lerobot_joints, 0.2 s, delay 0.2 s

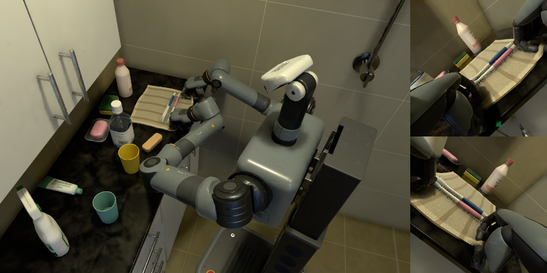R joints 1 38 3 117 43 -71 -1, 547 -338 850, 10 4 -99, 95 29 10, 1, tips 17 32 107, 25 55 108, 6 44 75, -13 40 66. L joints 69 10 -84 96 25 -96 108, 497 -162 851, 11 1 -99, -98 -14 -11, 1, tips 18 -31 108, 25 -54 109, 6 -44 75, -13 -40 67. Torso joints 602. Base. Camera -31 628 1893, 30 -58 -76, -86 -50 5
{"right_j1.pos": 0.8, "right_j2.pos": 37.5, "right_j3.pos": 2.7, "right_j4.pos": 117.3, "right_j5.pos": 42.6, "right_j6.pos": -70.8, "right_j7.pos": -0.8, "right_grip.pos": 1, "right_thumb_x.pos": 17.3, "right_thumb_y.pos": 31.8, "right_thumb_z.pos": 107.3, "right_index_x.pos": 24.6, "right_index_y.pos": 54.7, "right_index_z.pos": 108.4, "right_middle_x.pos": 5.6, "right_middle_y.pos": 43.8, "right_middle_z.pos": 74.8, "right_ring_x.pos": -13.1, "right_ring_y.pos": 39.9, "right_ring_z.pos": 66.5, "left_j1.pos": 68.6, "left_j2.pos": 10.4, "left_j3.pos": -83.7, "left_j4.pos": 95.6, "left_j5.pos": 25.5, "left_j6.pos": -96.4, "left_j7.pos": 107.7, "left_grip.pos": 1, "left_thumb_x.pos": 17.7, "left_thumb_y.pos": -31.5, "left_thumb_z.pos": 107.6, "left_index_x.pos": 24.6, "left_index_y.pos": -54.2, "left_index_z.pos": 108.7, "left_middle_x.pos": 5.6, "left_middle_y.pos": -43.8, "left_middle_z.pos": 74.9, "left_ring_x.pos": -13.1, "left_ring_y.pos": -40.5, "left_ring_z.pos": 66.6, "t1.pos": 601.9, "forward.pos": 0.0, "left.pos": 0.0, "turn_left.pos": 0.0}

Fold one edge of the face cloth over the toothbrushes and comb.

{"right_j1.pos": 1.3, "right_j2.pos": 37.6, "right_j3.pos": 2.5, "right_j4.pos": 116.8, "right_j5.pos": 42.7, "right_j6.pos": -70.9, "right_j7.pos": -0.7, "right_grip.pos": 0, "right_thumb_x.pos": 17.3, "right_thumb_y.pos": 37.7, "right_thumb_z.pos": 107.5, "right_index_x.pos": 24.5, "right_index_y.pos": 51.5, "right_index_z.pos": 108.4, "right_middle_x.pos": 5.6, "right_middle_y.pos": 43.8, "right_middle_z.pos": 75.8, "right_ring_x.pos": -13.2, "right_ring_y.pos": 39.7, "right_ring_z.pos": 66.3, "left_j1.pos": 68.7, "left_j2.pos": 10.5, "left_j3.pos": -83.6, "left_j4.pos": 95.2, "left_j5.pos": 25.7, "left_j6.pos": -96.3, "left_j7.pos": 107.3, "left_grip.pos": 0, "left_thumb_x.pos": 17.6, "left_thumb_y.pos": -37.0, "left_thumb_z.pos": 107.8, "left_index_x.pos": 24.4, "left_index_y.pos": -51.0, "left_index_z.pos": 108.0, "left_middle_x.pos": 5.6, "left_middle_y.pos": -44.2, "left_middle_z.pos": 75.3, "left_ring_x.pos": -13.1, "left_ring_y.pos": -40.0, "left_ring_z.pos": 66.2, "t1.pos": 601.6, "forward.pos": 0.0, "left.pos": 0.0, "turn_left.pos": 0.0}
